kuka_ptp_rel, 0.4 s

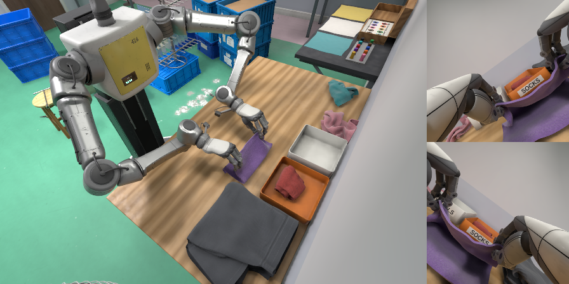R joints 54 39 -84 108 -18 -75 101, 673 -44 874, 58 6 -81, 81 9 58, 0, tips 18 46 132, 26 59 135, 6 60 135, -11 55 131. L joints 73 53 -112 113 -19 -71 127, 674 138 875, 58 -6 -81, -81 7 -59, 0, tips 18 -47 133, 26 -62 136, 6 -58 134, -11 -54 132. Torso joints 693. Base. Camera 917 -448 1601, -41 47 -78, 80 59 -7

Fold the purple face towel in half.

R: PTP_REL {A1 7.33, A2 2.92, A3 4.41, A4 8.51, A5 22.09, A6 -5.00, A7 -7.16}
R: GRIP(0.2)
L: PTP_REL {A1 10.57, A2 4.81, A3 0.15, A4 8.49, A5 20.18, A6 5.43, A7 -7.78}
